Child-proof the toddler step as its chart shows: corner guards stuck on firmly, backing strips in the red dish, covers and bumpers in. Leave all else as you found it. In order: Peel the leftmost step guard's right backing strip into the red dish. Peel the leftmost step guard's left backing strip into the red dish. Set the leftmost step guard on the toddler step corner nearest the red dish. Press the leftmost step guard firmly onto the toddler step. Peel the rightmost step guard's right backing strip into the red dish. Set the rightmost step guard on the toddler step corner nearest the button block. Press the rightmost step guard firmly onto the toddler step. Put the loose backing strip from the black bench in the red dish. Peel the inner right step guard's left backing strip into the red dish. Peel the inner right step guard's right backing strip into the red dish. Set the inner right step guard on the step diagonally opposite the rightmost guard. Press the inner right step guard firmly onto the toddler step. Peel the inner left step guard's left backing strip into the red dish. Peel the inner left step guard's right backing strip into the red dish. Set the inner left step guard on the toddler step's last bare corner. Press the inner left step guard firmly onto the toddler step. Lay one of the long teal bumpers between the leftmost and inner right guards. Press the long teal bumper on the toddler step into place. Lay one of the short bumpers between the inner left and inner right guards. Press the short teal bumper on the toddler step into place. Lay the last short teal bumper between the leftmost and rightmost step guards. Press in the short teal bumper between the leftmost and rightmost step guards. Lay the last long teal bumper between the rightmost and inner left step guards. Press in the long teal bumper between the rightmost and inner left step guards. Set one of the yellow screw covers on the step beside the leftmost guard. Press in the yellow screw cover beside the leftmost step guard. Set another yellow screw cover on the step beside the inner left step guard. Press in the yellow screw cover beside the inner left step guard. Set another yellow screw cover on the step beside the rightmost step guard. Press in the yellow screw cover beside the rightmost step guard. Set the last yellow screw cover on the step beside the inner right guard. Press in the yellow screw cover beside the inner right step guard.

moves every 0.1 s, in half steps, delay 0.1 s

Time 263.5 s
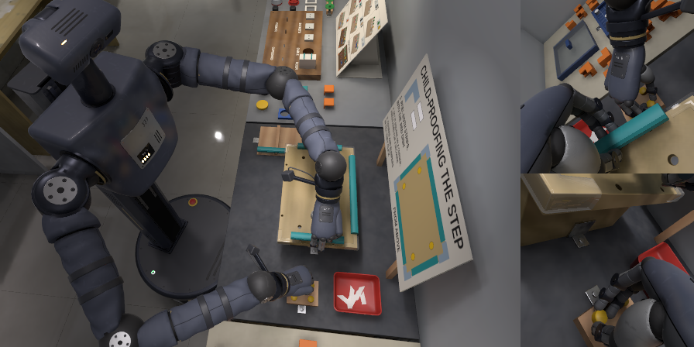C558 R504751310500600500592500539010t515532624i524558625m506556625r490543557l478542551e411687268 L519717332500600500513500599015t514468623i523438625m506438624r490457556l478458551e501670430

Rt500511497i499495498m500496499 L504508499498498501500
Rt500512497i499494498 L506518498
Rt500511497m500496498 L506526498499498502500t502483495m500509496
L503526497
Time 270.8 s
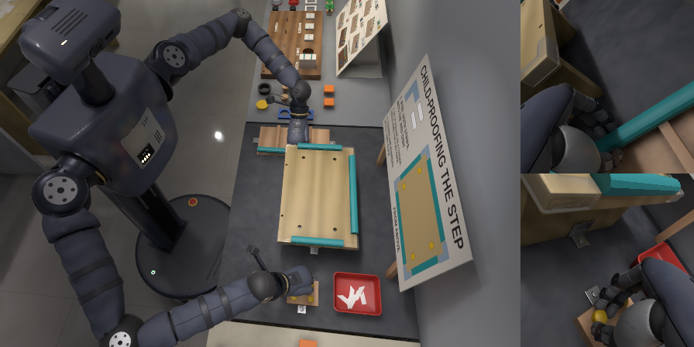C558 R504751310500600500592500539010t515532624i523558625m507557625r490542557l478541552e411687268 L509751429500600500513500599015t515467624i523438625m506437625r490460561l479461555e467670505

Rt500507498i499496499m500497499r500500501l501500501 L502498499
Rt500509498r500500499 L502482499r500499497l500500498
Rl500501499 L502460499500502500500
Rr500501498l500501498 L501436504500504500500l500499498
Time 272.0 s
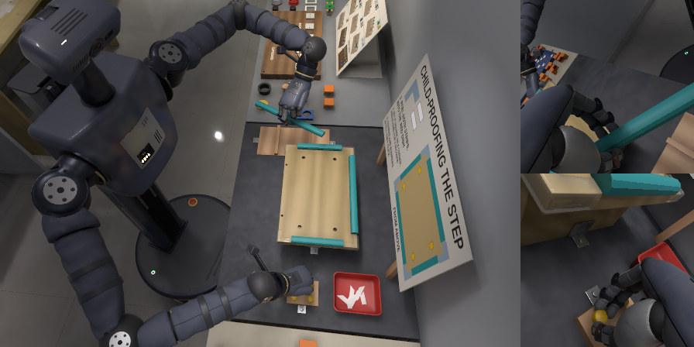C558 R504751310500600500592500539010t515533624i523558625m506557625r490542559l478541553e411687268 L505706430498600495564505577015t515467624i524438625m506437625r490458556l478459551e468663506

Rt501514496i499493498m500494498l500501498 L485470398499578496500
L485496383501572498500
Rt500512496m500495498 L487514376501566498500
Rt500511497i499495498m500496498r500500499 L490528373503558497500e568512360
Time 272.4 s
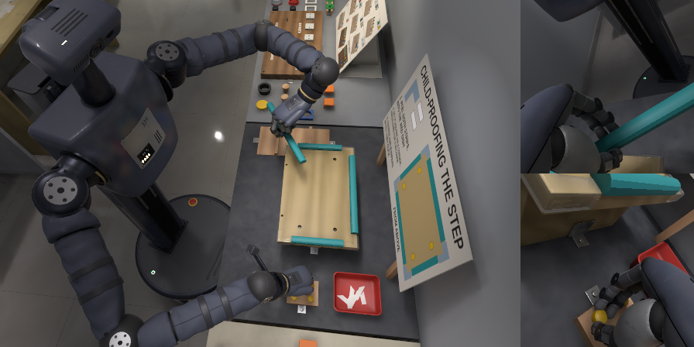C558 R504751310500600500592500539010t515533624i524558625m506556625r490543557l478542551e411687268 L501701409497600496595504531015t515467624i524438625m506437625r489457556l478458551e488669484

Rt500509498i499496499m500497499 L493538376503548495500e553490367
Rt500508498m500498499 L494548385503540495500e539480375
L495556395503534497500e524494382
Rt499507498i499496499 L497554423503522497500e510510411
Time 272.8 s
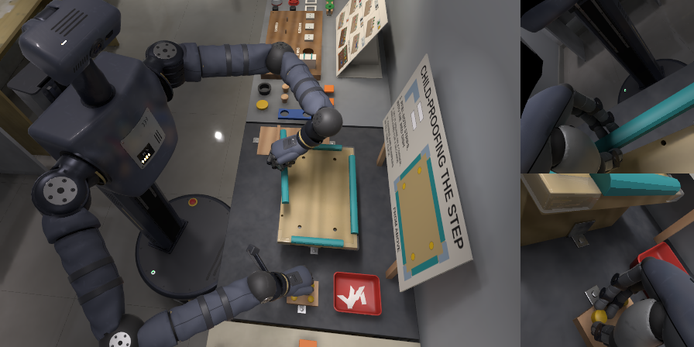C558 R504751310500600500592500539010t515532624i523558625m507556625r490543556l478542551e411687268 L500709384499600499600501497015t515467624i524438625m506437625r489457556l478458551e500669456

Rt499506499i499497499m500498499r500500501l501499501 L500548452501512498500e501518443
Rt499505499m500499499r500500502l501499502 L500528481
Rr500499502 L501510496
Rr500499502 L502500499498500501500
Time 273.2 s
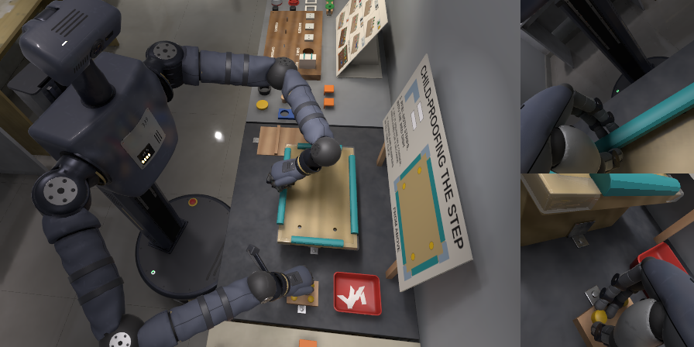C558 R504751310500600500592500539010t515532625i523558625m507557625r490543557l478541552e411687268 L499717375500600501599500489015t515467624i524438625m506437625r489457556l478458551e501671442

Ri500497499l500500501
Rt500507498m500498499
Ri499496498r500501499 L500502500
Rt500508498m499497499l500500499 L501512498502498499500
Rt500509498i499495498r500501498 L503524495504496501500
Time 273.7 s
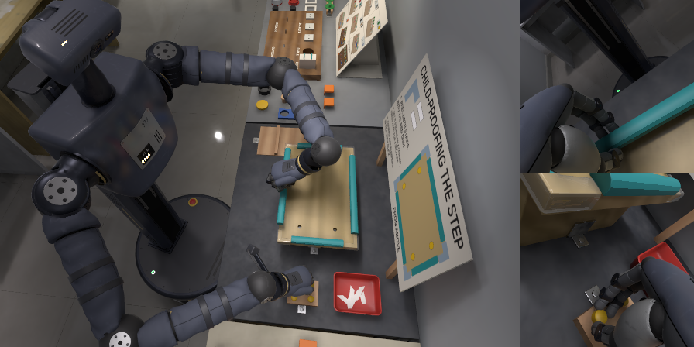C558 R504751310500600500592500539010t515532624i523558625m507557625r490542559l478541553e411687268 L499718375500600500599500489015t515467624i524438625m506437625r489457556l478458551e501672442

Rt501513497i499493498m499495498l500501498 L501528496504498501500
Rt501515496i499492498m500494498r500500498 L501524498
L502514499
Rt500512496i499494498m500496498
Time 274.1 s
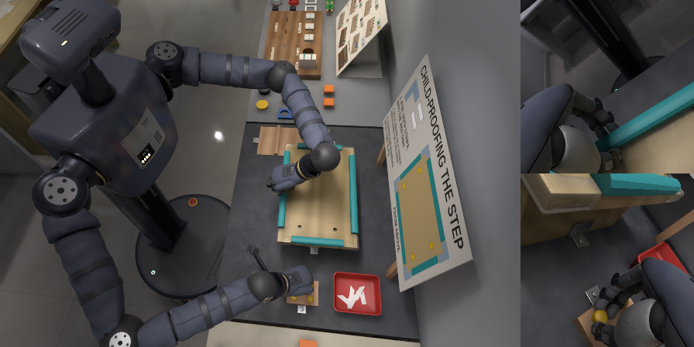C558 R504751310500600500592500539009t515533624i523558625m506556625r490543557l478542551e411687268 L499722374500600503600500490015t515467624i524438625m506437625r489457556l478458551e501673440

Rt500509497i499495498m500497498r500501499
Rt500506498i499496498m500498499r500501500
Rt500504499i499498499m500499500r500500501l501500501 Lt501486496i499508498m500506498
Rt500507499i499496499r500499502l501499502 L502504499t500495499i500503499m500502499
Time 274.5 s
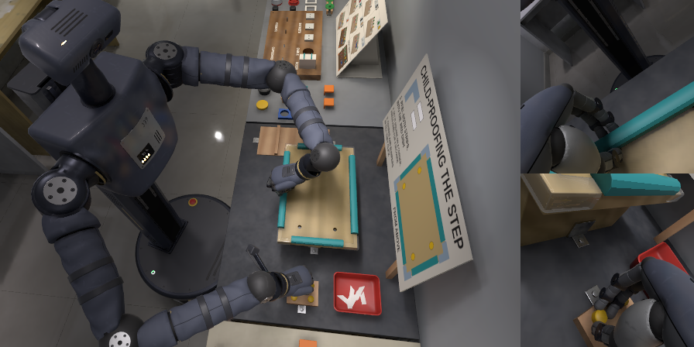C558 R504751310500600500592500539010t515533624i524558625m506556625r490543556l478542551e411687268 L499722374500600502600500490015t515467624i524438625m506437625r489457556l478458551e501673441

Rt500511497i499494498m500496498r500499501l501499501 L502500499t500501500i500499500m500499500
Rt500512497i499493498m500495498 Lt500502500i500498500m500498500
Rt500511497i499494498m500496498r500501499l500501499 L502498499t500503500i500497500m500497500
Rt500509498m500497499r500501498 L502496499t500503500i500497500
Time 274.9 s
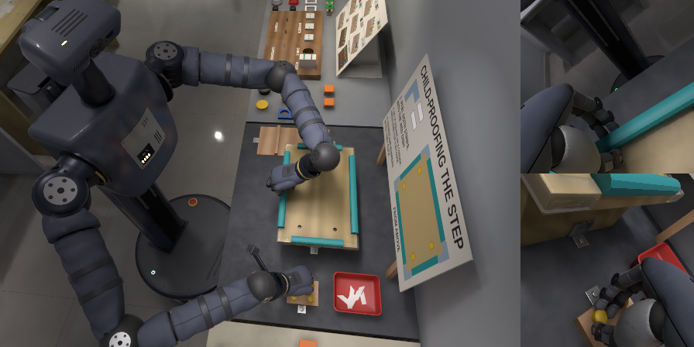C558 R504751310500600500592500539010t515533624i523558625m506556625r490542558l478541552e411687268 L499722374500600502600500490019t515469624i524436626m506435625r489457556l478458551e501673441

Rt500508498i499496499m500498499l500501499 L502492499
Rt500507498 L500486500t500502500r500501502l500501501
Rt500506499i499497499r500500501 L494482500498502501500r501504504l501502505
Rt500505499m500499500r500499501l501499501 L475486501496504499500r500501505l500501503
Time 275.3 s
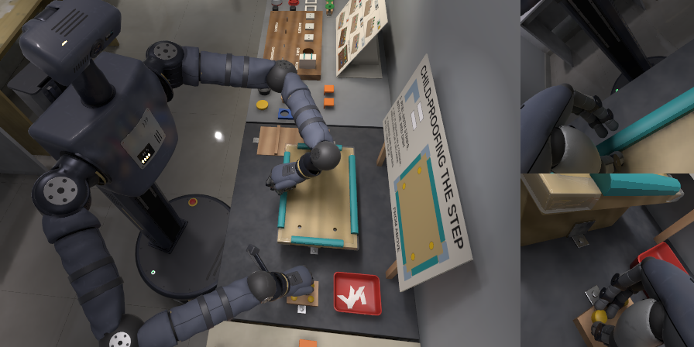C558 R504751310500600500592500539010t515533624i523558625m506556625r490543556l478542551e411687268 L499720374500600502600500490024t515472624i524433626m506433625r489457556l478458551e501673441

Ri500497499r500499502l501499502 L461496502r500501503l501502505
L471506501498502501500t500501500r500499504l501501504
Ri500498499r500500502 L492514500e499502504
Rt500504499l500499501 L498528501r500499503e499506502
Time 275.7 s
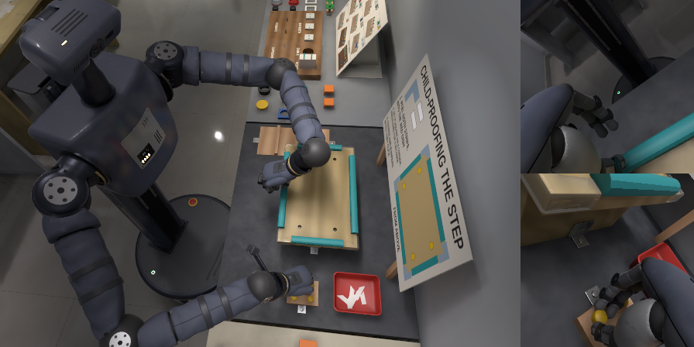C558 R504751310500600500592500539010t515532625i524558625m506557625r490542558l479541553e411687268 L493718375501600500599499488028t515476625i524433626m506433625r490459561l478461557e501673443

Rm500499499r500499502l500499502 L499542502t500496500r500500502l500500501
Ri499497499 L499542502t500495500
Rt500505499i499496499m500497499 Lt500494500r500501501
Rt500508498i499494498m500496498r500501499l500501499 Lt501493500r500501501
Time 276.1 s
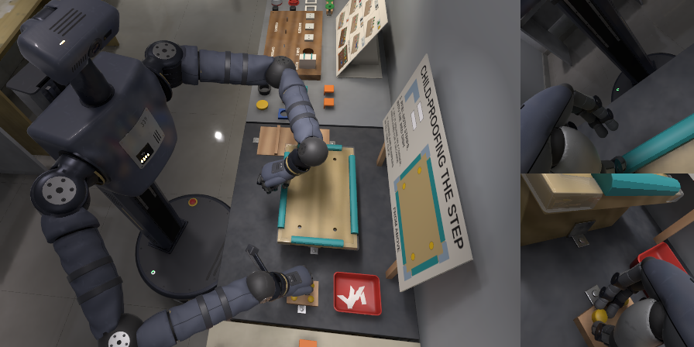C558 R504751310501600500592500539010t515533624i524559625m506557625r490541560l478540554e411687268 L493719375503600499599497488030t515477624i524433626m506433625r490459565l478461559e501672444

Rt501510497i499493498m500495498r500501498l500501498 Lt501492500
R502508499t501509497i499494498r500501497 L501536502
R502494499l500501498 L500516500t501491500
R504472499t501508498r499501498 L499490502504496507500
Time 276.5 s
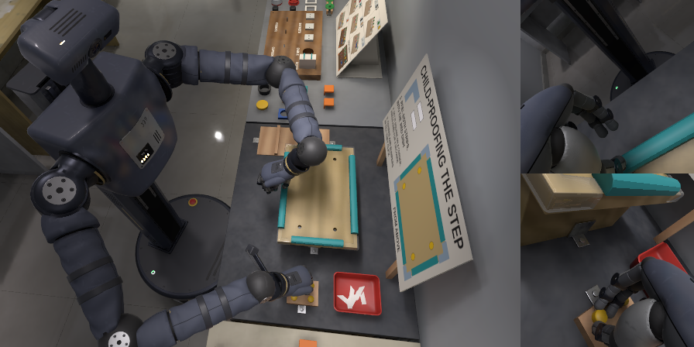C558 R504751310500600500592500539010t515533624i524558625m507557625r490542558l478541553e411687268 L493719375504600499599495488029t515476625i524433626m506433625r490460565l478461559e501672444

R516442499497496497500 L492464521510476499500t501491499
R528420502491492492500t501510497l500500499 L482442545514454485500t500496499
R549408510485488486500 L478446563516438476500t500503500e493456588
R570406516480484483500 L480464571518428476500t499505500e486456592
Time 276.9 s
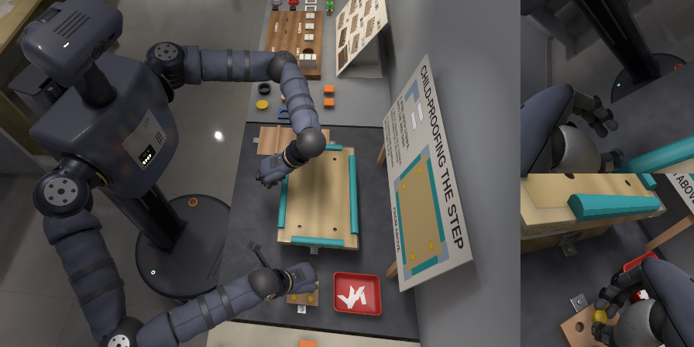C558 R507741309502600497591499541010t515533624i524558625m507556625r490543557l478542552e412684267 L492712379508600506600492505020t516468624i524433626m506433625r490460565l478461559e501669450

R583412525480482483500 L488478571516422476500
R587418532483480486500 L493482571514422477500
R581428553491476497500 L495484573512420478500t500501500
R571438574500472506500 L498486574508420479500r500500501
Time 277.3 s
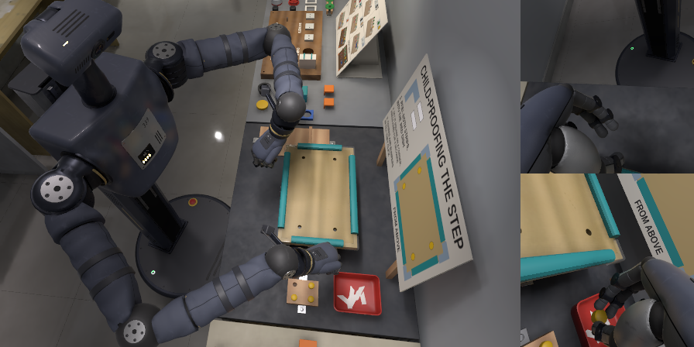C558 R526720315516598485583495555010t515533624i524558625m507557625r490543557l478541551e430674276 L489705397518595527575469558025t515473624i524433626m506433625r490460565l478461559e494660476

R549456598510464518500 L503490577502418480500
R526476605518460524500 L507492577499418482500
R507500586517466522500 L511494578495418485500
R497518553513476515500 L514496579491420486500
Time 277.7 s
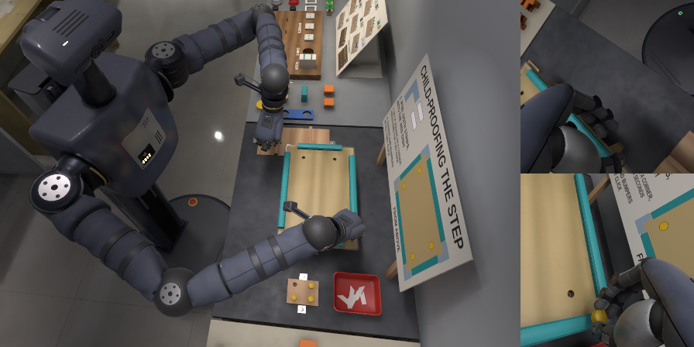C558 R535712336505600496566500575010t515533624i524558625m507557625r490543557l478541551e445671293 L490703414512592537524461589025t515473624i524433626m506433625r490460566l478461559e480657496

R494516523508488506500 L516498581487420485500
R495506506502496501500 L521500581485420486500
L526502584479422487500
L531506587475422487500
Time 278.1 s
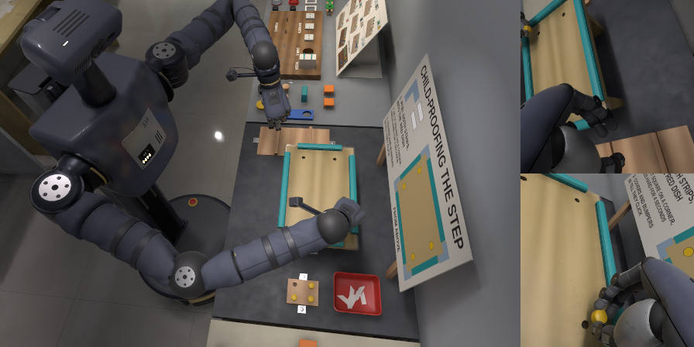C558 R534714340500600500560500580010t515533624i524558625m507557625r490543557l478541551e447672296 L493703431500595531466471589025t515473624i524433626m506433625r490460566l478461559e456654514

Rt502509498r500500499 L533510588469424487500e360484549
L537514585467430487500e372492533
L533516567472446490500e405494519
L525520549479462494500
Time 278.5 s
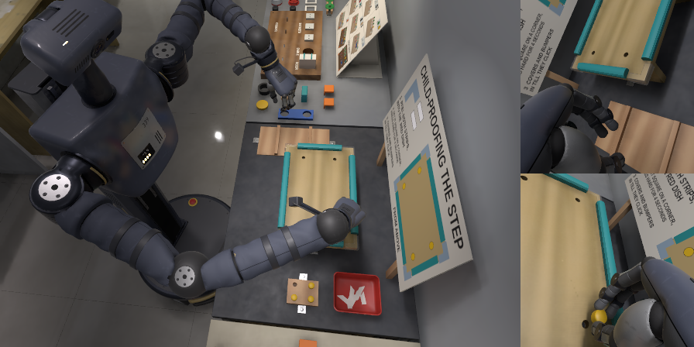C558 R534714341500600500560500580010t516533624i524558625m507556625r490543556l478541551e447672296 L500705446498599510426492567025t515473624i524433626m506433625r490460566l478461559e434652521

R502502499t501508498m500497499 L514514525489480497500
Ri499496499m500498499
Rt500507498 L500500500
Rt500506499r500500501l501500501
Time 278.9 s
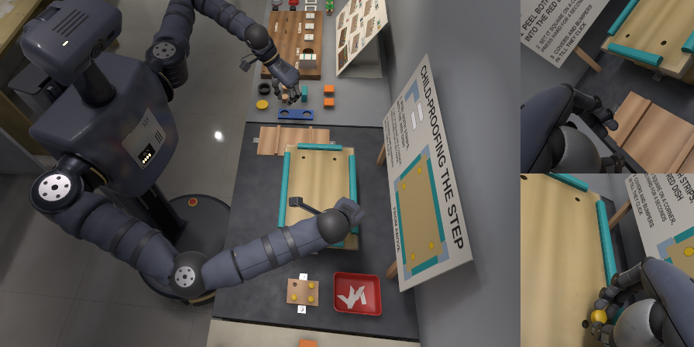C558 R534714340500600500560500580010t516533624i524558625m507556625r490543556l478541551e447672296 L503707452500600500415500553025t515473624i524433626m506433625r490460566l478461559e426651522

Rt500505499i499497499
Rm499498499r500499502l501499502
R498500501t500505499m500499500r500499502
R496498499t500504499i500498499r500499502l501499502
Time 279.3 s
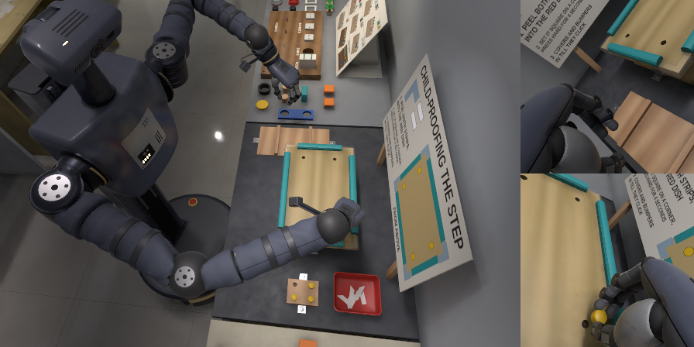C558 R534714340500600500560500580011t515532625i523559625m507557625r490543557l478541552e447672296 L503707452500600500415500553025t515473624i524433626m506433625r490460566l478461559e426651522

R494498500t500503499r500499502l501499502 L498500499
R496498499i500499499m500499499r500499503l500500503
Rt500502499i500499500
Rt501505499i499498500l500500502
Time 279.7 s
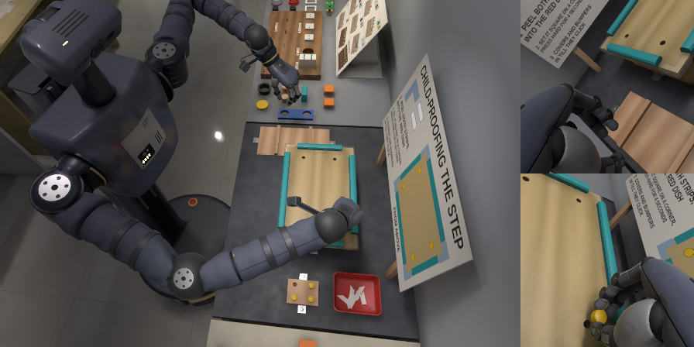C558 R533714341500600500560500580011t515532625i524559625m507557625r490541560l479540555e446672295 L503707452500600500415500553025t515473624i524433626m506433625r490460566l478461559e426651522

Rt501508498i499495499m499497499l501500500
R501508498t501513497i498493498m499494498r500501498l501500498
R503526495502500501500t501511497
R503536495t501510497i499494498m500496498r500501497l500501498
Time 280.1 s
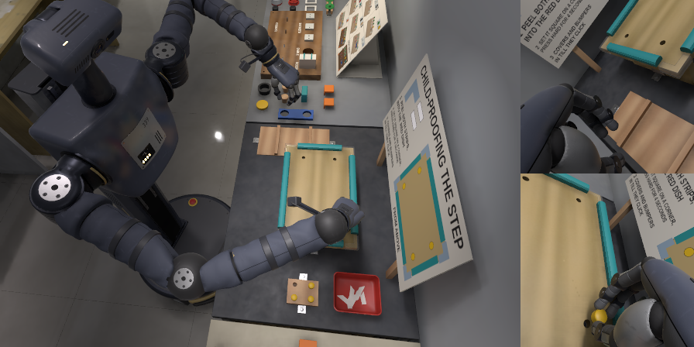C558 R533714340500600500560500580010t515533624i524559625m506557625r490541561l479540555e446673296 L503708452500600500415500553025t515473624i524433626m506433625r490460566l478461559e426651522

R503532497t501507498i500496499m500497499r500501497l500501498
R502520499t500505499m500498499e501502502
Rt500504499i499497499m500499499r500500499
Rt500503499i499498499r500499501l500499501
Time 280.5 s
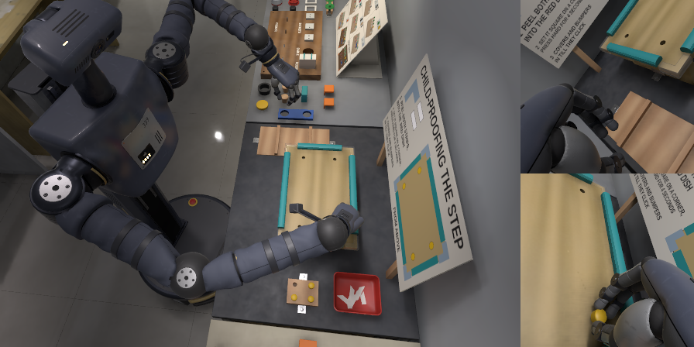C558 R534721340499600501560499580010t515533625i524559626m506556625r490542558l478541553e446675297 L503707452500600500415500553025t515473624i524433626m506433625r490460566l478461559e426651522

Rr500499503l500499502
Rt500503499m501500500r500499503l501499503
Rt500502500i500499500m500500501r500500501l500500501
R500498500t500501500i500500501m499500500r500500498l500501498
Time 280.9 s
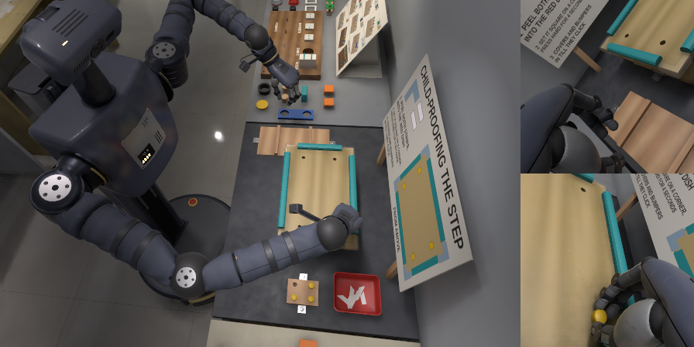C558 R534721340499600501560499580011t515532625i523559625m506556625r490541560l478540554e446675297 L503708452500600500415500553025t515473624i524433626m506433625r490460566l478461559e426651522

Rt500499500i500501500m499501500r500500498l500500498
R500498500t500497500i500503500m500503500r500500498l500500498
R500496500t500496500i500504500m500505500r500501499
R500494500t500495500i500506500m500508500r500500501l500500501
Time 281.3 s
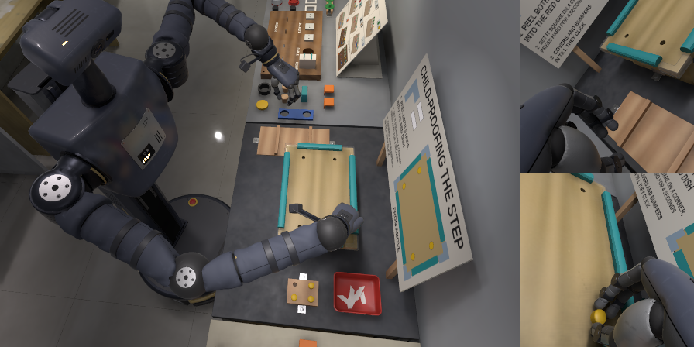C558 R534721340500600501560499580015t515530625i524561626m506559625r490541558l478540553e446675297 L503708452500600500415500553025t515473624i524433626m506433625r490460566l478461559e426651522

R500492500t500497500m500506500r500499504l501498503
R501488504m501504500r500500504l501499505
R508488512t500501499r500500504
R518494526498500499500t500501500r500501503l500500503
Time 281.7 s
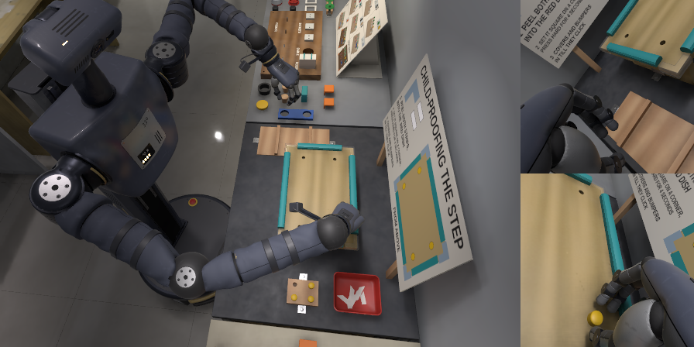C558 R534719340500600501560499580024t515526625i524566626m506565625r490541561l479539555e447674297 L503707452500600500415500553025t515473624i524433626m506433625r490460566l478461559e426651522

R519502528m500501500r500500502
R511508515r500500502l500500502
R502520501
R499538498r500499501
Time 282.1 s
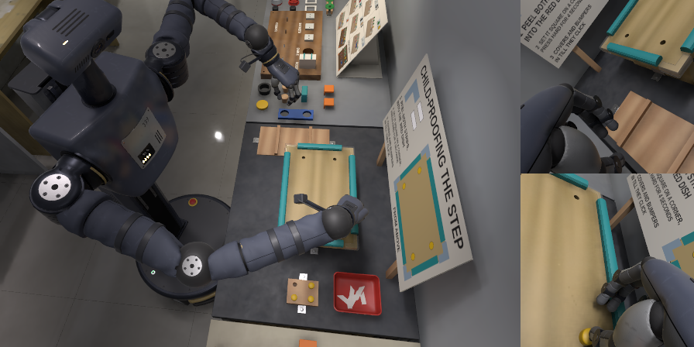C558 R537718344500600500560500580025t515526625i524566626m506566625r490541564l478539559e449673302 L503708453500600500415500553025t515473624i524433626m506433625r490460566l478461559e426651522

R499548498t499502499r500499501
hold
hold
hold
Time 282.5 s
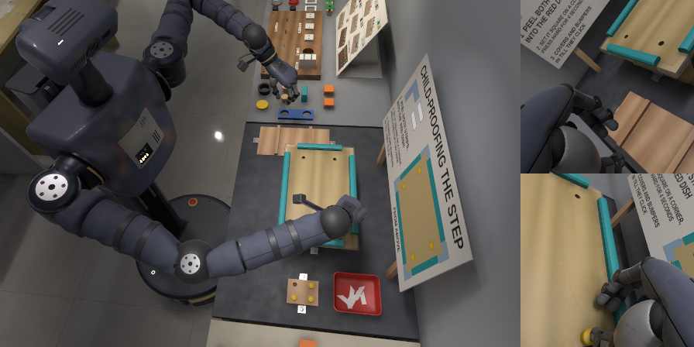C558 R537719344501600499560500580025t514526624i524566626m506566625r490540566l478539559e450673303 L502707452500600500415500553025t515473624i524433626m506433625r490460566l478461559e426651522

Rt501503501
R501532496
R503508497t501504501
R498478486504500501500
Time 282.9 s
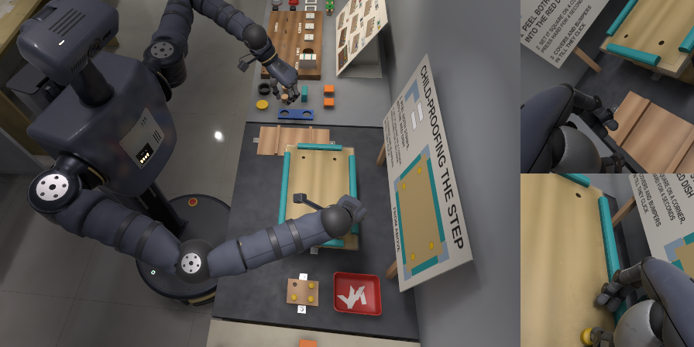C558 R537719344500600499560501580025t514527624i524566626m506566625r490540566l478539559e450673303 L502707452500600500415500553025t515473624i524433626m506433625r490460566l478461559e426651522

R485446465508498498500
R467438435510502493500t500499500e461486422
R450466405510508493500
R443508390508516493500 L498498499
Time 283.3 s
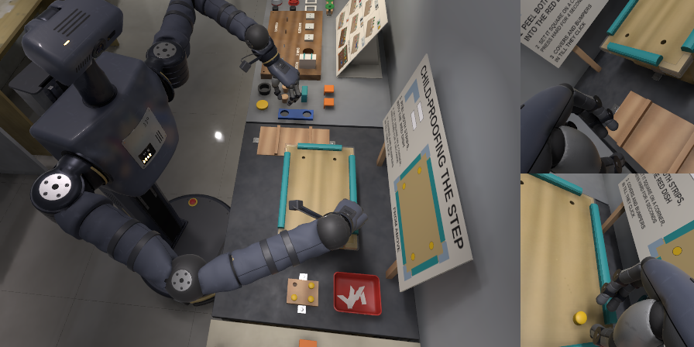C558 R533710335502600503561496579023t515529625i524566626m506567625r490540566l478539559e446671294 L503708453500600500415500553025t515473624i524433626m506433625r490460566l478461559e426651522

R448542391507526496500
R452564400502536499500
R455576407499540502500e422526442
R458586419495542506500
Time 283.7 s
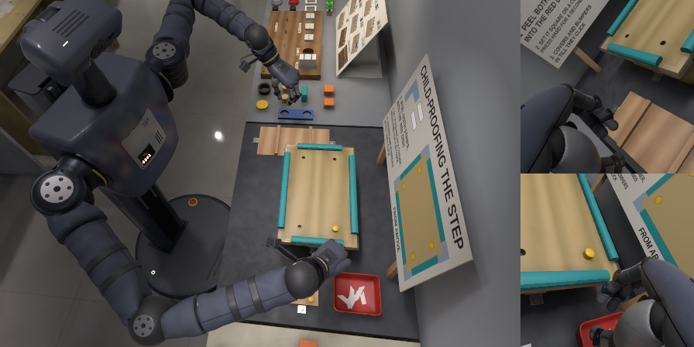C558 R522719313506600505576492564024t515527625i524566626m506567625r490540566l478539559e428678276 L503707452500600500415500553025t515473624i524433626m506433625r490460566l478461559e426651522

R464596430494542508500
R475594447495534510500
R486576467496522507500
R493548483497510503500
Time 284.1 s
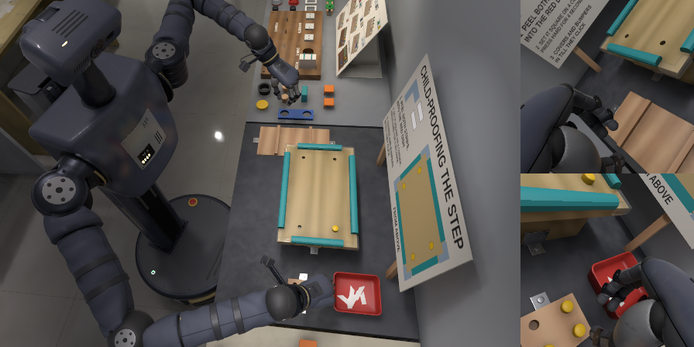C558 R515738299501600501591499542024t515527625i524566626m506567625r490540566l478539559e417683269 L503707452500600500415500553025t515473624i524433626m506433625r490460566l478461559e426651522

R496522495498504501500
hold
hold
hold
R499518504
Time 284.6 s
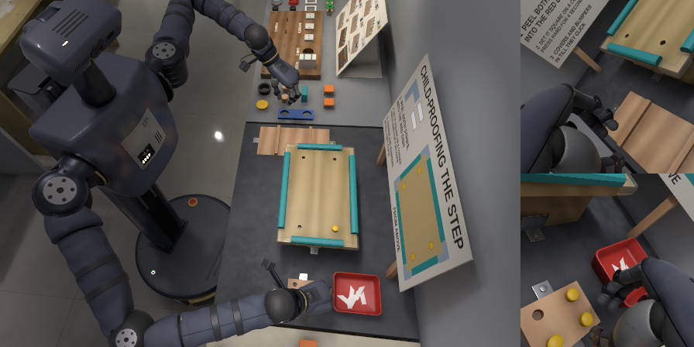C558 R514743298500600500592500539024t515527625i524566626m506567625r490540566l478539559e416685270 L503707452500600500415500553025t515473624i524433626m506433625r490460566l478461559e426651522

R498536507
R495542506
R499534502500498500500
R499520502
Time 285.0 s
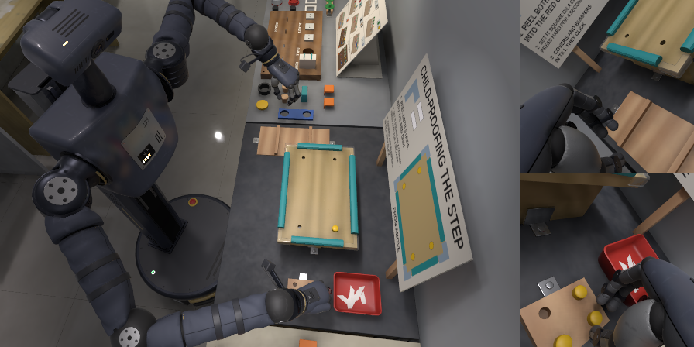C558 R514750298500600500592500539024t515527625i524566626m506567625r490540566l478539559e416689272 L503707452500600500415500553025t515473624i524433626m506433625r490460566l478461559e426651522

R500506500
hold
Rt500505500i500495500m500496500
Rt500506500i500494500m500495500
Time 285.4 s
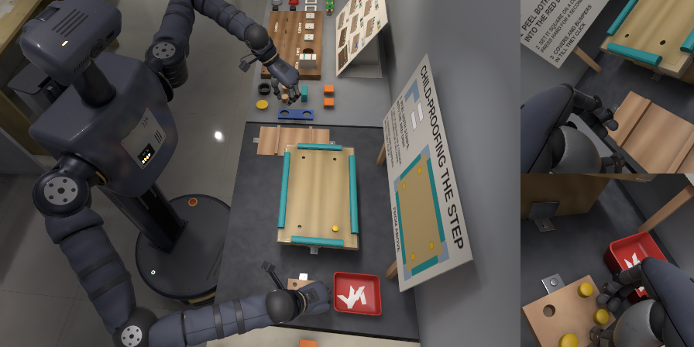C558 R514751299500600500592500540024t515527625i524566626m506566625r490540566l478539559e416689272 L503707452500600500415500553025t515473624i524433626m506433625r490460566l478461559e426651522

Ri500494500
Rt500507499i500496499m500495500
Rt501509498i499496499m500497499r500500499l501500499
Rt501517495i499493498m500494498r500500497l501500497
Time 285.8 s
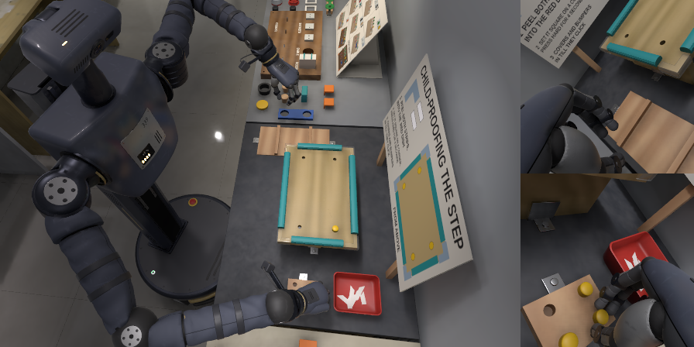C558 R514751299500600500592500540014t515531625i524559625m506560625r490540566l478539559e416689272 L503707452500600500415500553025t515473624i524433626m506433625r490460566l478461559e426651522

Rt502521493i498490497m499492496
R500504500t502519493r500500497
Ri498490496m499491496r500500497l501500498
Rt502517494m500492497l501500498
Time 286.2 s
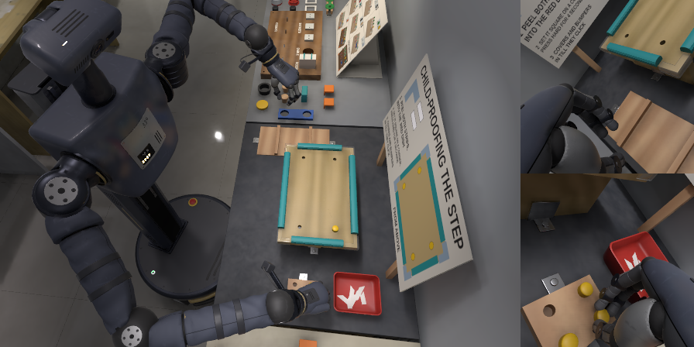C558 R514751299500600500592500540009t515535624i523558625m506559624r490540563l479539557e416689272 L503707452500600500415500553025t515473624i524433626m506433625r490460566l478461559e426651522

Rt502516495i499491497r500500497l500500498
Rr500500497l500500498
Rt502515495m500493497l500500498
R500500500t501513496i499493498m500494498r499501498l500501498
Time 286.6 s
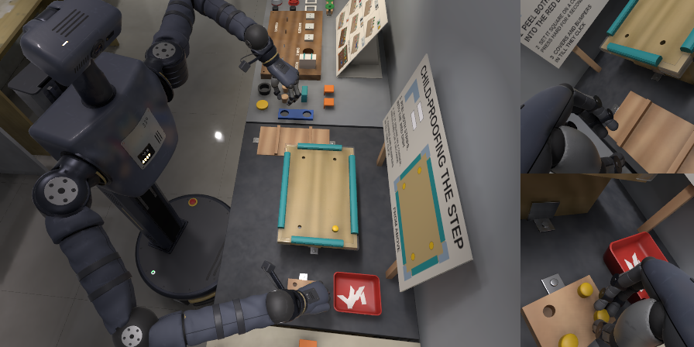C558 R514751299500600500592500540009t515535624i524558625m506559625r491540559l479539554e416689272 L503707452500600500415500553025t515473624i524433626m506433625r490460566l478461559e426651522

R500484500t501511497i499494498m500495498r499501498
R497462503t501509497i499495498m500496498l500501499
R490434516500502500500t501508498m500497499r500501499l500501499e492466480
R480414536500504500500t501506498i499497499
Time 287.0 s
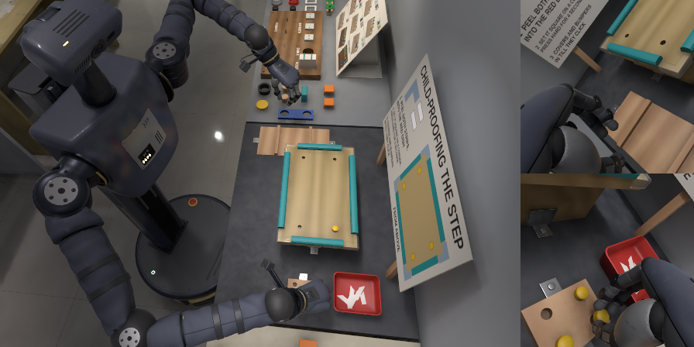C558 R514746299500600500592500540009t515534624i524558625m506560625r490541557l478540552e416688271 L503708452500600500415500553025t515473624i524433626m506433625r490460566l478461559e426651522

R470402557500506500500r500502499l500501499
R465400576500508500500
R464404588500508500500
R467412598501508502500t501508498i499495498m500496498
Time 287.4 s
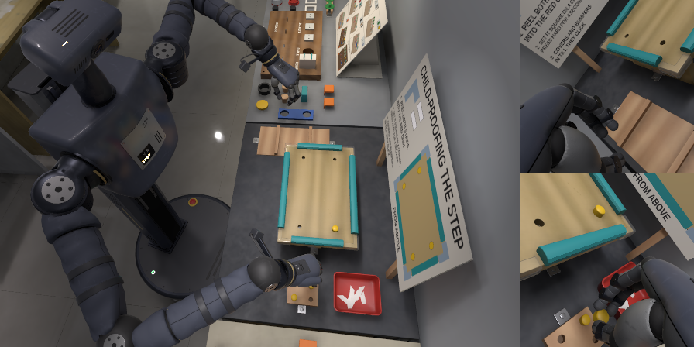C558 R507725313501600500594499535010t515534624i524558625m506560625r490542556l478542551e414680266 L503707452500600500415500553025t515473624i524433626m506433625r490460566l478461559e426651522

R472418605501510502500t501509497i499494498m500495498
R477424610501510502500t501510497e554472525
R481434617500510500500t501511497i498494498m500495498e566472538
R487442621500512500500t501512497m500494498e577474554
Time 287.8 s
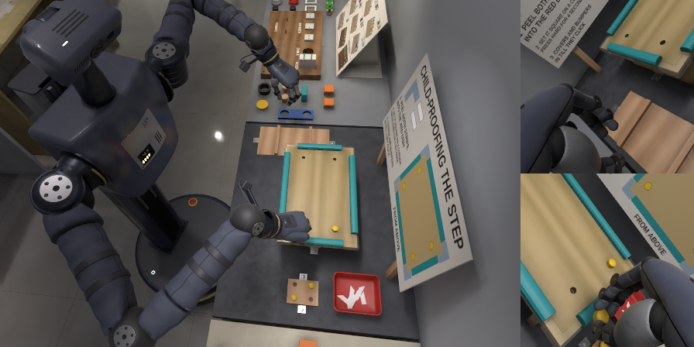C558 R502708335500600500596500529009t515534624i524557625m506559625r490543556l478542551e421674269 L503708452500600500415500553025t515473624i524433626m506433625r490460566l478461559e426651522

R495452627501512502500
R503464631501512502500t501511497m500495498
R511478632500512500500t501509497i499495498m500496498
R522492631500512500500t501507498i499496499m500497499
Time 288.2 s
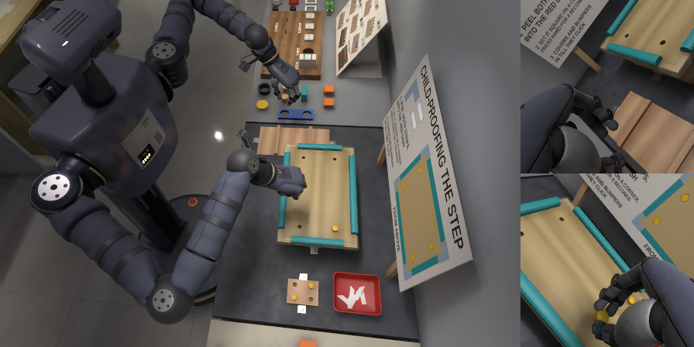C558 R501699362500600500598500520009t515534624i523558625m507559625r490543556l478542551e439669284 L503707452500600500415500553025t515473624i524433626m506433625r490460566l478461559e426651522

R532508630502512499500t501505498m500498499e566492618
R539526626502512499500r500500501l501500501e555480617
R546544616500512500500t501505499i500496499e545458614
R550556602499512498500t501508498m499497498e530474604
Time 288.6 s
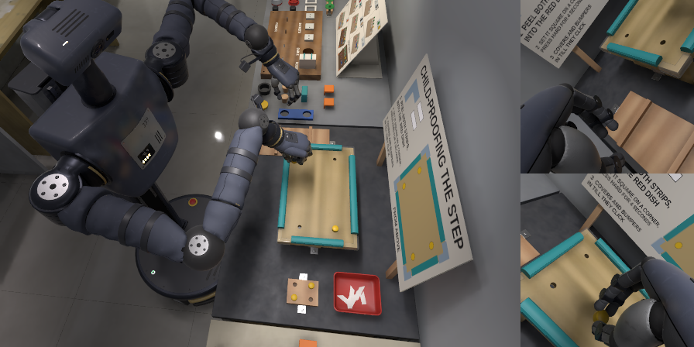C558 R508702389499600500599501511010t515533624i523558625m507560625r490543557l478542551e453667308 L503708452500600500415500553025t515473624i524433626m506433625r490460566l478461559e426651522

R543556571501508498500t501511497i499494498m499495498e517500583
R527552542t501510497r500500499
R515532514501502498500l500500499
R505512503t501509498i499495498m500496499r500501499
